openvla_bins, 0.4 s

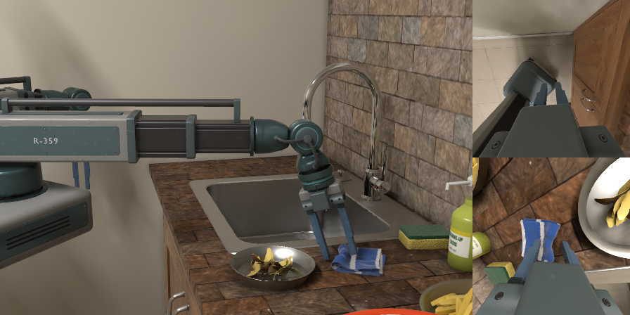R 204 184 1156, 30 94 15, -91 24 33, 44. L -426 77 1620, 0 97 25, 96 -7 27, 16. Camera 486, 0 -97 -25

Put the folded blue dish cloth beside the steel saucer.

121 108 125 115 140 83 140 128 128 128 128 128 128 51
